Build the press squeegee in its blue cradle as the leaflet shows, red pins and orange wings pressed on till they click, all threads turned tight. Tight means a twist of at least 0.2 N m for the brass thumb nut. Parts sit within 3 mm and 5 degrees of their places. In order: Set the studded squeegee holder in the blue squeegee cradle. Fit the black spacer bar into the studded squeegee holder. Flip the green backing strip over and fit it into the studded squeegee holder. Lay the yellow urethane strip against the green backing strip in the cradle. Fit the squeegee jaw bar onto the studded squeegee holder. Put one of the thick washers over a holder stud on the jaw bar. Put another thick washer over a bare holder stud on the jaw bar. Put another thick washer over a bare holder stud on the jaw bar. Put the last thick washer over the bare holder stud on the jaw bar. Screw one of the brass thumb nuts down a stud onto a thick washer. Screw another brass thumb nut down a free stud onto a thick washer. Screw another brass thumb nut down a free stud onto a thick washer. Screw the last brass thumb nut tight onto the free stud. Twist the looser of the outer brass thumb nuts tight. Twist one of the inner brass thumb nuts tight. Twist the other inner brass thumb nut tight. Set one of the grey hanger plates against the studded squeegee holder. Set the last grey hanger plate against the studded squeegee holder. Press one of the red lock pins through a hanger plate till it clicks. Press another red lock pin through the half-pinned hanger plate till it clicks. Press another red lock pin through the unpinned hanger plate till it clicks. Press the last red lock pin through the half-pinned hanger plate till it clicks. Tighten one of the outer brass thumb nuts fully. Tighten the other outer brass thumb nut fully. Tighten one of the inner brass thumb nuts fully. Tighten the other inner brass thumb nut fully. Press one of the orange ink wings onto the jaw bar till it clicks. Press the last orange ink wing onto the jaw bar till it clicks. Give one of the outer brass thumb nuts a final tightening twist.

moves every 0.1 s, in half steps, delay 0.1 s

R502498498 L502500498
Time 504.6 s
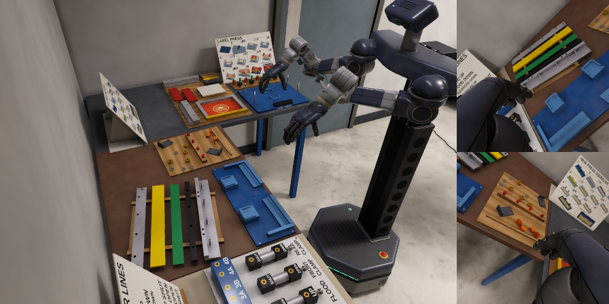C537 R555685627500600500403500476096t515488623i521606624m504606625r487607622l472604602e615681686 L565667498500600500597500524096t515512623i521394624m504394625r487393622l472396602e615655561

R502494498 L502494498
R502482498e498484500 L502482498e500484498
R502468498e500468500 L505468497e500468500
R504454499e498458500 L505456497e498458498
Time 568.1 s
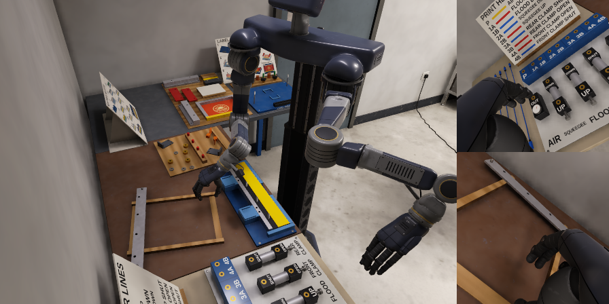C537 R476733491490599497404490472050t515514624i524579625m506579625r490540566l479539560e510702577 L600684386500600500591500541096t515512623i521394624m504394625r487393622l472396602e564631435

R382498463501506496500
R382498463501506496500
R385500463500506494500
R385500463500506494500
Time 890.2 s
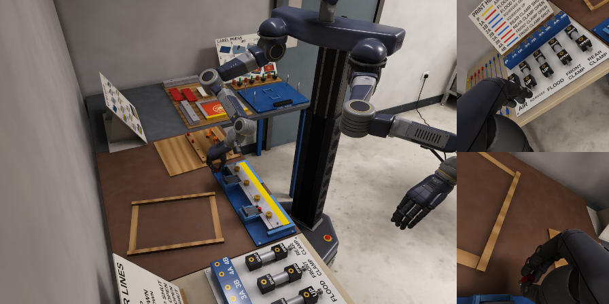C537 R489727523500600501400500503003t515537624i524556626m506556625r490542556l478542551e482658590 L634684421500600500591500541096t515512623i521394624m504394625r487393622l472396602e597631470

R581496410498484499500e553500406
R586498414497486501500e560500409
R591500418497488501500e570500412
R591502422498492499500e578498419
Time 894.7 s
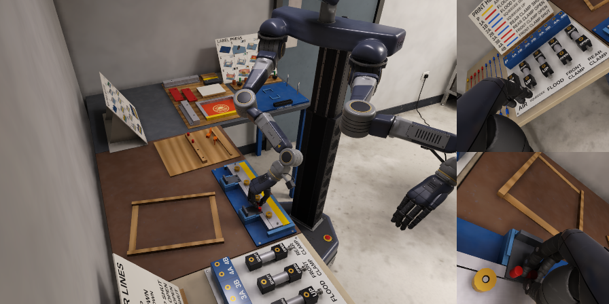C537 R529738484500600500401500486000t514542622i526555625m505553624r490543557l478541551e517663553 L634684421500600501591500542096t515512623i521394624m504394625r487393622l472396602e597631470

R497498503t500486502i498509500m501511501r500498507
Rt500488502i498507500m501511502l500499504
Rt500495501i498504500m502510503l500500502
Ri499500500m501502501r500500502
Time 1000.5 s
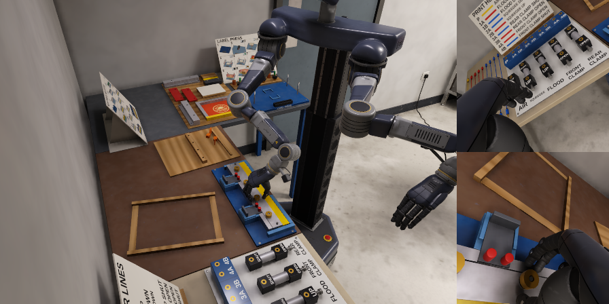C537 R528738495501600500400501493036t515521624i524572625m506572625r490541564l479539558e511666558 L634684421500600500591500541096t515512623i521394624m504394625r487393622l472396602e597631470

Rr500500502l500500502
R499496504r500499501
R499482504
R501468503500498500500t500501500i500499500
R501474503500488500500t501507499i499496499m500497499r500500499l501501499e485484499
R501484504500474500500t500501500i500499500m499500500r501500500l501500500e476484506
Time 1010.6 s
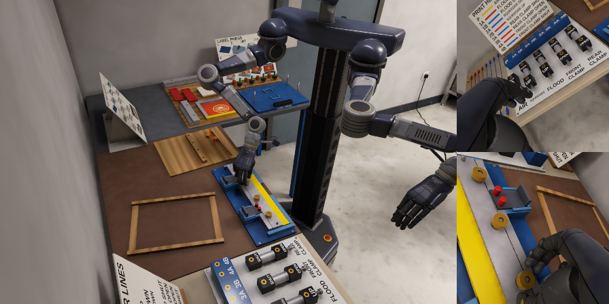C537 R518737519500600501451501413033t515523625i524571625m506571625r490540566l478539559e479652591 L634684421500600500591500541096t515512623i521394624m504394625r487393622l472396602e597631470

hold
hold
R499498502t500505500i500496500m500495500
Rt500506500i500495500
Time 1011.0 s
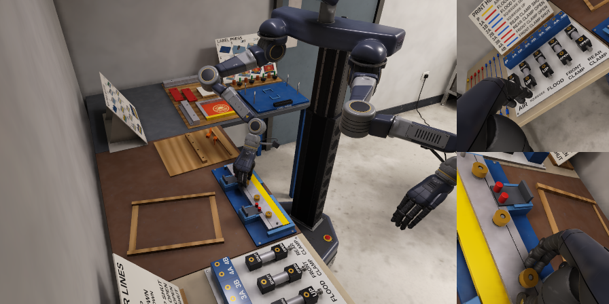C537 R518738519500600501450501414033t515523625i524571625m506571625r490540566l478539559e480654591 L634684421500600500591500541096t515512623i521394624m504394625r487393622l472396602e597631470

Rt500506500i500495500m500495500
Rt500505500i500495500m500494500
Rt500505500i500495500m500494500
Rt500504500i499500500m500500499
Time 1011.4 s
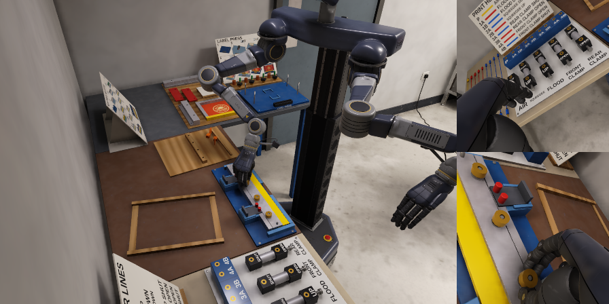C537 R518738519500600500450500414021t515530625i524565626m506565626r490540566l478539559e480653591 L634684421500600500591500541096t515512623i521394624m504394625r487393622l472396602e597631470

Rt500506498i499496499m500496498r500500499
Rt502520493i498489497m499489495r500500497l501501498
Rt504531486i498482494m499482492
Rt503525490i498486495m499485494r500500497l501501497
R501498503500502500500i498486495r500500497
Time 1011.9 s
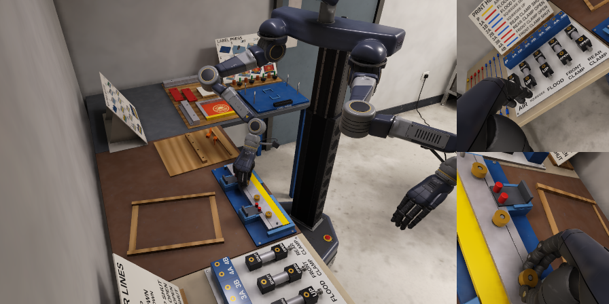C537 R518738519500600501450500414016t516533624i524564625m506563625r490540564l479540558e480654591 L634684421500600500591500541096t515512623i521394624m504394625r487393622l472396602e597631470

R501498503500514500500t502524490r500500497l500500498
R501498503500530500500r500500497l500500498
R501498503500536500500e519528483
R499498502500536500500r500501497l500501498
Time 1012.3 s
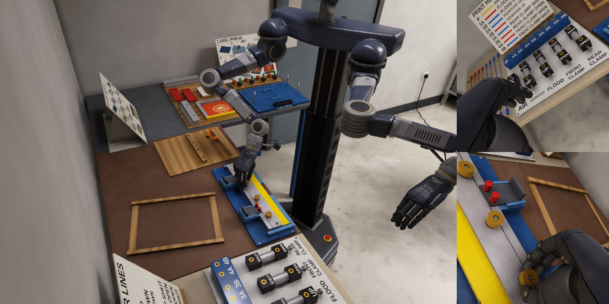C537 R518738519500600500437501422015t514533624i525564625m505563625r490540561l479540555e481657591 L634684421500600500591500541096t515512623i521394624m504394625r487393622l472396602e597631470

R499498502500536500500t506527489i496485495m500485494l500501498
R499498504500538500500t508531486i496483494m500484493r500501497l500501498
R499498504500538500500t510534483i496482493m500482491l500501498e523524478
R498498506502534501500r500501498
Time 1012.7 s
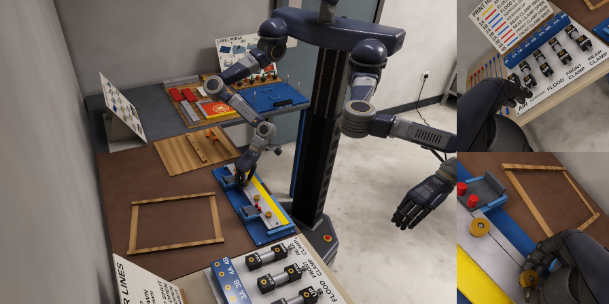C537 R519738518501600500418501442014t509533623i525562625m506563625r490541558l478541552e486663588 L634684421500600500591500542096t515512623i521394624m504394625r487393622l472396602e597631470

R500498506502522501500t513534484m498481491
Rr500501499
hold
Rt514534484i495481493m500483492r499501499
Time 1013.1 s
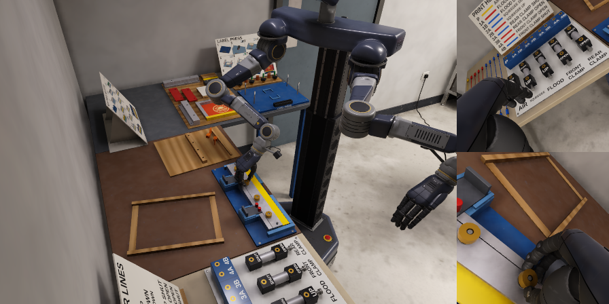C537 R518738519500600501411501454012t510534623i525563625m504559624r490542556l478542551e489666585 L634684421500600500591500541096t515512623i521394624m504394625r487393622l472396602e597631470

Ri495479491m502489494
R500498500500510500500
R501498498500518500500
R503498497498520499500
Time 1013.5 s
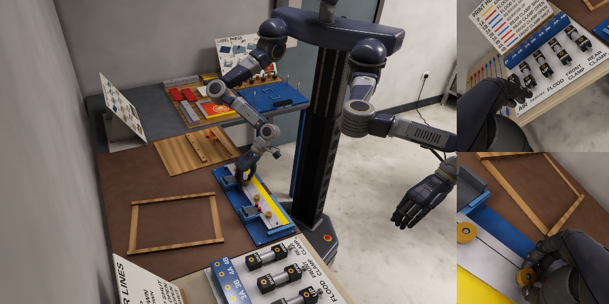C537 R518738520500600501409501458011t512535623i526564625m506557623r490543556l478542551e489667585 L634684422500600500591500541096t515512623i521394624m504394625r487393622l472396602e597631470

R503498497498518499500
R503498497500512500500t513533483i494478491m499490495
hold
hold
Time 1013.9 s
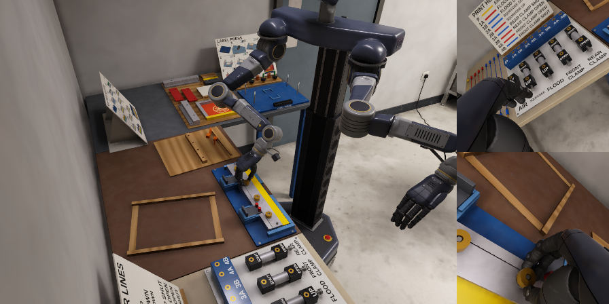C537 R518738519500600501405501468011t511535623i525564625m506558624r489543556l478542551e492669583 L634684422500600500591500541096t515512623i521394624m504394625r487393622l472396602e597631470

Rt515533483
R501500503500500500500
hold
Rt516533483i496476490
hold
Rt514529486i495480492m499491496
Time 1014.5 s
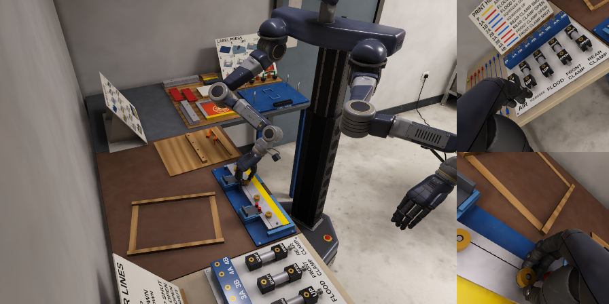C537 R518739520500600502405500468010t512535623i528563625m506557623r489543556l478542551e492669583 L634684421500600500591500542096t515512623i521394624m504394625r487393622l472396602e597631470

Rt505512496i494491497m500498499
R501498496t498499500i497501500m500503501
Rt499498500i498501500m501504501
Rt500497500i499503500m500505501
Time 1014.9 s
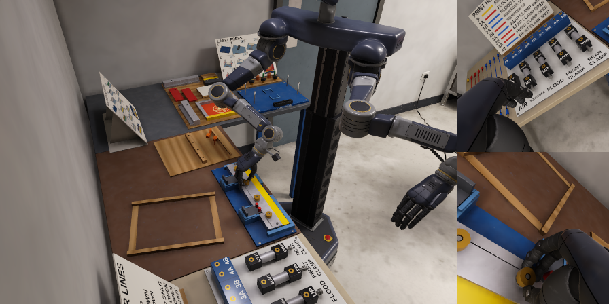C537 R518738520500600501405500468013t511534623i526565626m506557623r489543556l478542551e492669583 L634684421500600500591500542096t515512623i521394624m504394625r487393622l472396602e597631470

Rt500497500i499504500m500505500
Rt502489501i499510500m500512501r500499504l501498502
Rt504488501i499506500m501513501r500499503l501498503
Rt504492501i499502500r500498507l501498506
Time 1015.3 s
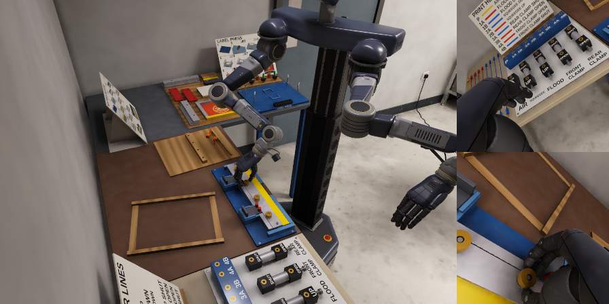C537 R518738519500600501405501468028t511526624i525573626m506567624r490542557l478541552e492669583 L634684421500600500591500541096t515512623i521394624m504394625r487393622l472396602e597631470

Rm500503500r500499504
Rt501500500m500499500
Rr500500502l500500502
Rl500500502
Rr500500502
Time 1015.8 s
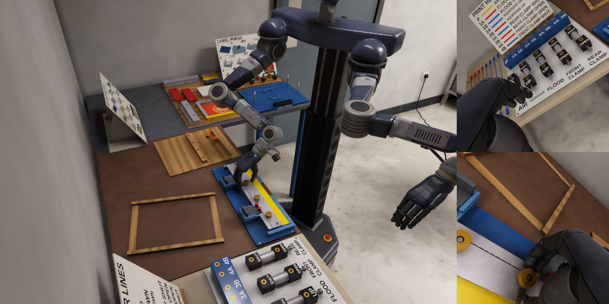C537 R518738519500600501405501468036t515521624i524572626m506572625r490541564l478539558e492669583 L634684421500600500591500541096t515512623i521394624m504394625r487393622l472396602e597631470

Rr500500502
hold
R501486503
R502470501498498499500t500501500i500498500m500499500
R502470501498490499500t501505499i499496499m500498499
R499482502500478500500t500501500i500499500m500499500
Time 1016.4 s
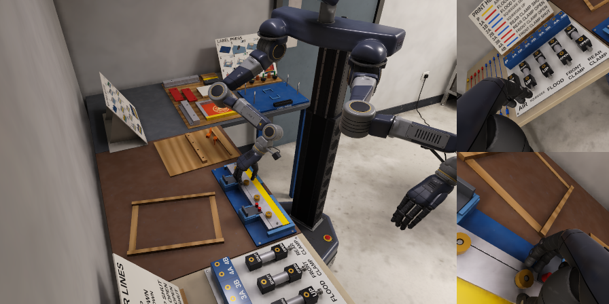C537 R519735519500600501406501467035t515521624i524572626m506572625r490541565l478539559e491669583 L634684421500600500591500541096t515512623i521394624m504394625r487393622l472396602e597631470

R499492502500464500500e474472514
R499494502498454499500e469464521
R501496504498450499500
R501498504498448499500
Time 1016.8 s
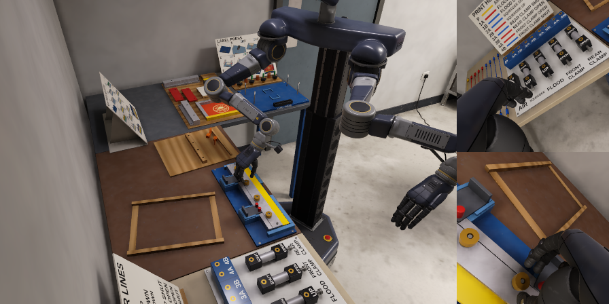C537 R518733519500600501417500445033t515523624i524571626m506571625r490541565l478539559e486663587 L634684421500600501591500541096t515512623i521394624m504394625r487393622l472396602e597631470

R501498504500452500500e474460520
R499498502500460500500
R499500502498470499500
R499502502498478499500
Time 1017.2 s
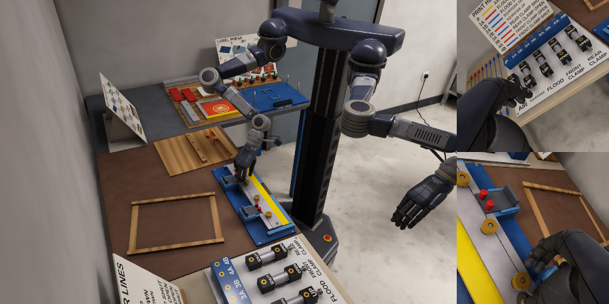C537 R519733519500600501441500419033t515523624i524571626m506571625r490541565l478539559e480655592 L634684421500600500591500541096t515512623i521394624m504394625r487393622l472396602e597631470

R501502504500488500500
hold
hold
R500510500e502500494
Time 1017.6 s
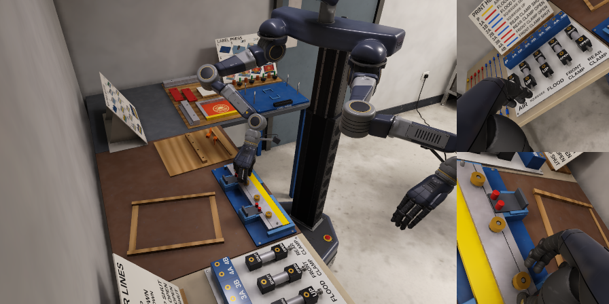C537 R519733519500600500450500413033t515523624i524571626m506571625r490541565l478539559e479653594 L634684421500600500591500541096t515512623i521394624m504394625r487393622l472396602e597631470

R500520500
R499524502
R499520502
R499512502
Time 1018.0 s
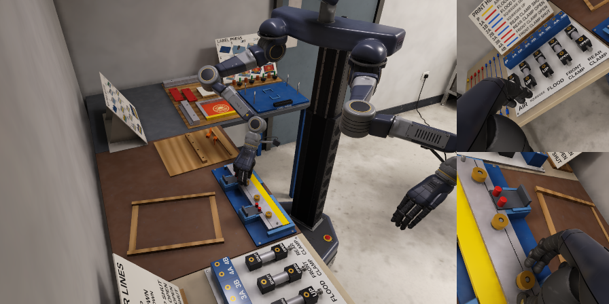C537 R518737519500600500450500413033t515523624i524571626m506571625r490541565l478539559e480654593 L634684421500600500591500541096t515512623i521394624m504394625r487393622l472396602e597631470

hold
hold
Rt500503500i500495500m500497500
Rt500504500i500494500m500496500
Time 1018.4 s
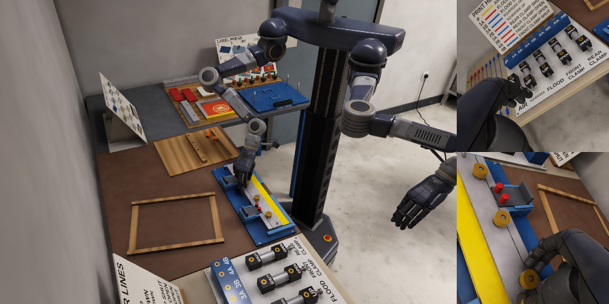C537 R518738519500600500450500413033t515523624i524571626m506571625r490541565l478539559e480656593 L634684421500600500591500541096t515512623i521394624m504394625r487393622l472396602e597631470

Rt500504500i500494499m500496500
Rt500504500i500494499m500496500
Rt500504500i500495500m500496500
Rt500504500i500501500m500496500
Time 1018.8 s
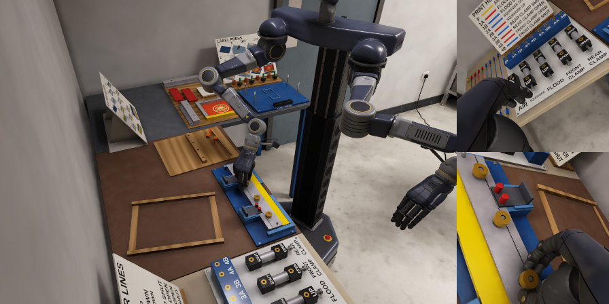C537 R518738519500600500450500413022t515528624i524564625m506566625r490541565l478539559e480656593 L634684421500600500591500541096t515512623i521394624m504394625r487393622l472396602e597631470

Rt500504500m500501500
Rt500505499i499496499m500498499
Rt502518494i498488497m499491496r500500498l501500498
Rt503525490i497484495m499486494r500500497
R499500502500502500500l501501497
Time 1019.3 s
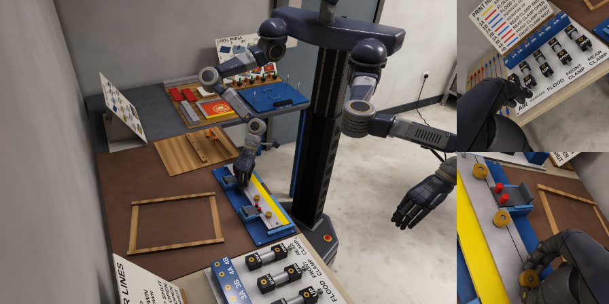C537 R518738519500600500450500413017t515532624i524563625m506564625r490541564l479539558e480656593 L634684421500600500591500541096t515512623i521394624m504394625r487393622l472396602e597631470

R499498504500516500500t502525490i498485495m500487495r500500497
R499498504500530500500m500487495r500500497l501500498e512524490
R499498502500536500500t503525490l500500498
R499498502500536500500t504523491i497487496r500501497l500500498
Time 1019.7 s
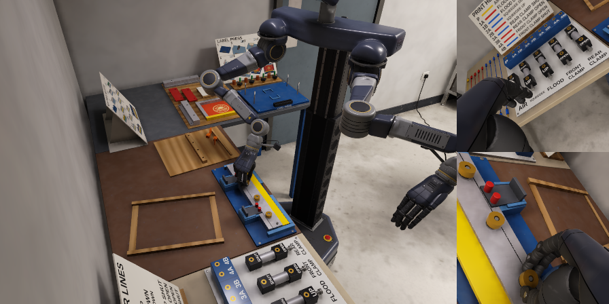C537 R518738518500600500438500422015t514532624i525562625m506563625r490541561l479540555e482658592 L634684421500600500591500541096t515512623i521394624m504394625r487393622l472396602e597631470

R499498502500536500500
R499498504500538500500t507525490i496487496r500501497l500501498e524526481
R499498504500538500500t509529487i496485494m499485493l500501498
R498500506500534500500t511532485i496483493m499483492r500501498l500501498
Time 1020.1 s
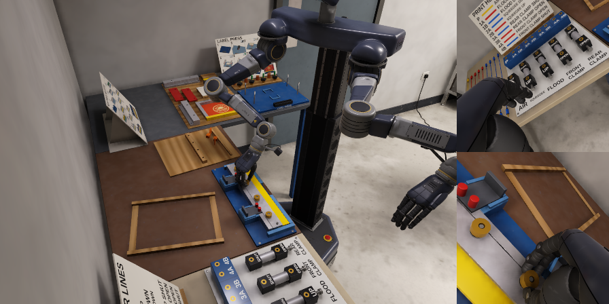C537 R519738518501600500421501439014t510533623i525560625m506564625r490541558l479540553e486665589 L634684421500600500591500542096t515512623i521394624m504394625r487393622l472396602e597631470

R498498506500522500500t513533484m499482491
R497498508t515533484r500501499l500501499
Rt513533484i495483493
hold
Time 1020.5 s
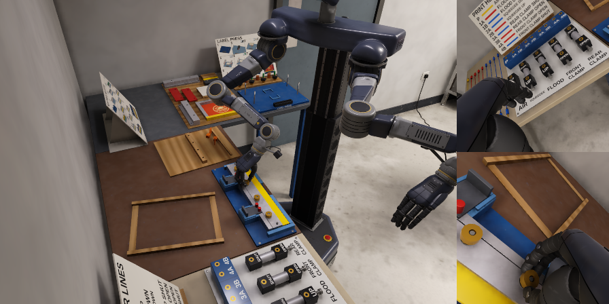C537 R519738518501600500412500453013t510533623i526560625m506564625r490542556l478542551e490669587 L634684421500600500591500541096t515512623i521394624m504394625r487393622l472396602e597631470

R499498504502504501500
R498498506502514501500t514533484i496482492m499482492
R498498506500526500500e516512485
R498500506500532500500
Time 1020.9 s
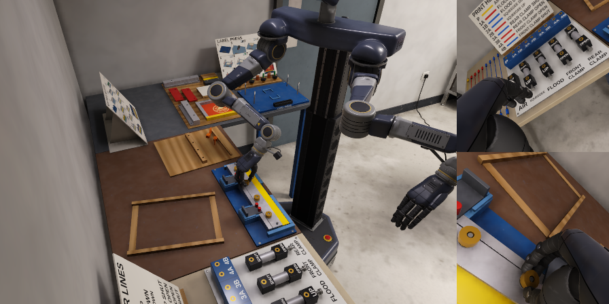C537 R519738518500600500409500459013t510533623i526560625m507564625r490543556l478542551e491670586 L634684421500600501591500541096t515512623i521394624m504394625r487393622l472396602e597631470

R499498504500534500500t516533483i494482492
R498498506500532500500
R498498506502528501500t519533484m498480491
R497498508502518501500
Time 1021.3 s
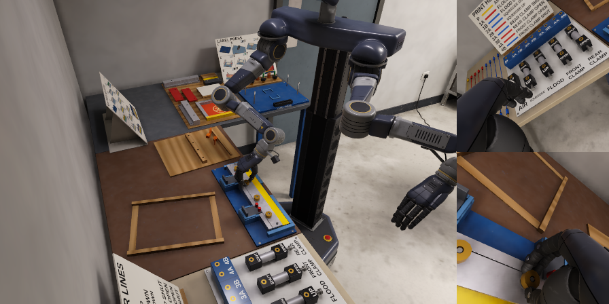C537 R519738518500600500402500480013t508533623i525559625m507564625r490543556l478542551e495673583 L634684421500600501591500542096t515512623i521394624m504394625r487393622l472396602e597631470

R499498508500508500500t521534483m499481491
Rm500484492
Ri496477490m500489494
Rt512527489i497482494m499492496
